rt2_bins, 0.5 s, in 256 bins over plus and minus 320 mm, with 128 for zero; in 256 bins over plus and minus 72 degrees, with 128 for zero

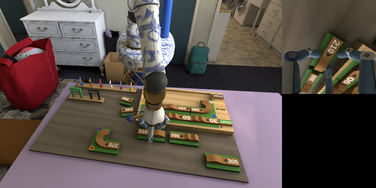R 549 93 28, 0 0 -100, -100 8 0, 46, tips 0 -31 133, 27 16 132, -26 15 133. Base. Camera 982 78 594, -76 -5 -65, -7 100 0

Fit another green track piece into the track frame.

0 128 128 126 128 128 128 202 128 131 128 125 126 128 131 126 128 128 128 128
